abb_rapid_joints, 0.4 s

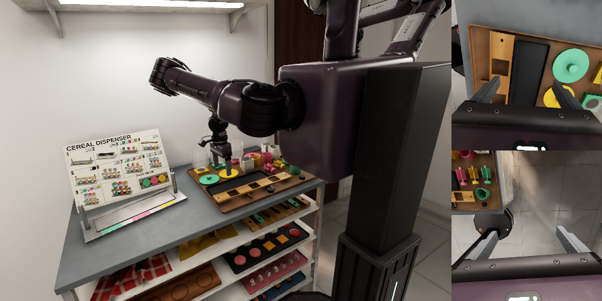R joints 7 144 -8 102 -77 52 98, 362 -471 1209, 0 0 -100, 7 -100 0, 110. L joints 110 29 -126 101 -61 12 74, 481 145 916, 0 0 -100, 100 7 0, 98. Torso joints 746. Base. Camera -351 521 1355, 84 -40 -36, -46 -88 -8
T_ROB_R: MoveAbsJ [6.9,143.7,-7.9,102.4,-76.9,52.1,97.5], vmax, fine, tool0;
T_ROB_R: g_MoveTo 110.0;
T_ROB_L: MoveAbsJ [110.1,29.1,-126.3,100.9,-61.2,12.3,73.5], vmax, fine, tool0;
T_ROB_L: g_MoveTo 98.0;
Set_torso [746.4];
Set_base [0.0,0.0,0.0];

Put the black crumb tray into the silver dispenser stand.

T_ROB_R: MoveAbsJ [7.0,143.7,-8.0,102.5,-76.9,52.1,97.6], vmax, fine, tool0;
T_ROB_L: MoveAbsJ [105.3,29.2,-125.0,98.1,-61.1,9.3,67.4], vmax, fine, tool0;
